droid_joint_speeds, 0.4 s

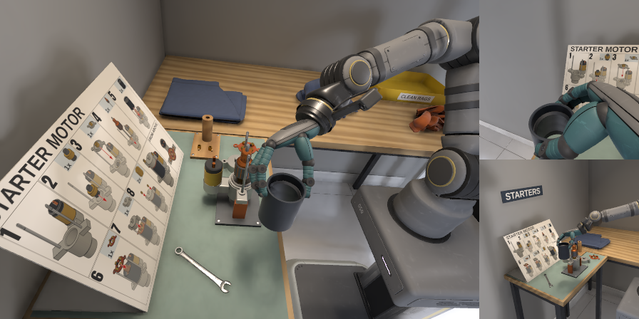R joints 90 40 103 118 2 26 13, 474 118 240, -3 76 -65, 100 4 0, 52, tips 12 7 105, 20 72 105, 5 72 105. Torso joints 522. Base. Camera 577 357 516, -9 -73 -68, -99 1 12

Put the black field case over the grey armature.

[0.41, -0.10, 0.11, -0.25, -0.01, 0.22, 0.16, 0.54, 0.000, 0.000, 0.000, 0.000, 0.000, 0.000, 0.000, 0.000, 0.000, 0.000, 0.000, 0.000, 0.000]
